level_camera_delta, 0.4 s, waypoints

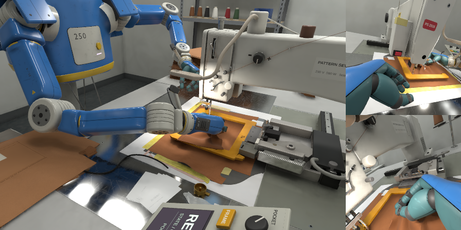R 149 336 638, 38 42 82, 91 0 -42, 0, tips 13 38 125, 20 44 123, 4 51 125. L 64 310 899, -37 57 -73, -89 0 45, 14, tips 15 -32 125, 21 -61 126, 4 -61 125. Base. Camera 1245, 2 44 90, 100 -3 0

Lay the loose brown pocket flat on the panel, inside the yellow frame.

R518511523492501503500t504518494i500494498m501495497 L500500500500500500501t500500500m500500500 B500500500
